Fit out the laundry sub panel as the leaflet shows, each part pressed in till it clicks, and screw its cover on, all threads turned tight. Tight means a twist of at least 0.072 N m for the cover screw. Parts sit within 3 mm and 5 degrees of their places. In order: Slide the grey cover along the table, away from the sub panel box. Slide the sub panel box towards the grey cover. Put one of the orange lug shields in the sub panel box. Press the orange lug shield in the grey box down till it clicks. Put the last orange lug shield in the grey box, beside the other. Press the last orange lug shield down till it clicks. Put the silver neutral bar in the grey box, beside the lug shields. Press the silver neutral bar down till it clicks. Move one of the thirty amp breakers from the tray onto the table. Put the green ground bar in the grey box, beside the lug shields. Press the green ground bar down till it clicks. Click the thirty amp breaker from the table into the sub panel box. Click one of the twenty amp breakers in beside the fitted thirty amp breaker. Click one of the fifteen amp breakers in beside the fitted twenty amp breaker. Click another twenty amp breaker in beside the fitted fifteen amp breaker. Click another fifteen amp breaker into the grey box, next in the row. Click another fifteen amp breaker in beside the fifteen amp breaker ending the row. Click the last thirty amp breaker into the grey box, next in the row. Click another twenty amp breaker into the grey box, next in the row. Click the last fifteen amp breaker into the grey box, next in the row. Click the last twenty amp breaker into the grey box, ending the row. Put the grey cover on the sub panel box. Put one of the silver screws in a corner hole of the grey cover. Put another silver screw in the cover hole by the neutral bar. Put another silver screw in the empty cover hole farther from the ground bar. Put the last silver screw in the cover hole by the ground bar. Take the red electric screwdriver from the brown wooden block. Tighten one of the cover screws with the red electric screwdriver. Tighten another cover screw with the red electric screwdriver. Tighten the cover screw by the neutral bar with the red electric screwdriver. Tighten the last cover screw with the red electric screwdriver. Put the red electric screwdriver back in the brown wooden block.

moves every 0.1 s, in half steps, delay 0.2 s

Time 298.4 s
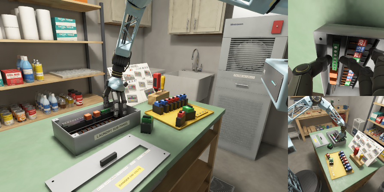C518 R457587469476596488576511435019t500477675i530595676m500520678r470594676e518438407

R502480499t500501500i500516491r500518491
R507482492t500502500i500517491m500501500r500520489
R513488481i500516490r500519488
R517494476i500514490r500512491
R515498480i500512491r500510492
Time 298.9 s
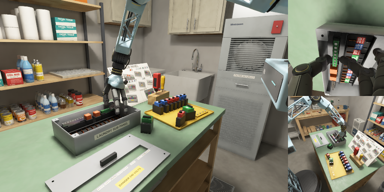C518 R458583468476596488576510435020t500476676i530610668m500520678r470611668e519434406

R510502490i500509493r500507494
R505508496i500505496
R502512499
R499514498
R499514498
